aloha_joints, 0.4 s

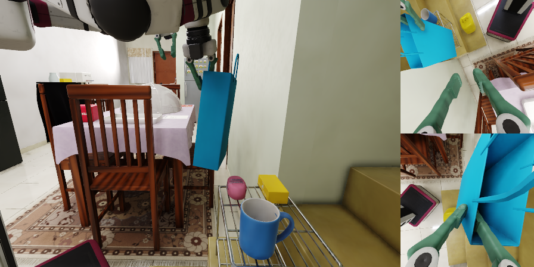R joints 24 57 92 -117 95 -18, 468 -356 659, 31 11 -95, 45 -89 4, 2. L joints 87 -2 31 -145 107 -112, 523 -92 778, -8 -30 -95, -59 78 -20, 26. Torso joints 812. Camera 51 -762 663, 68 69 -26, 71 -70 1
[1.514, -0.042, 0.540, -2.533, 1.863, -1.956, 0.26, 0.411, 1.001, 1.600, -2.044, 1.651, -0.310, 0.02, 0.812]

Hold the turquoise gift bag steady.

[1.394, -0.067, 0.632, -2.457, 1.806, -1.687, 0.26, 0.391, 0.973, 1.651, -1.978, 1.641, -0.542, 0.00, 0.812]
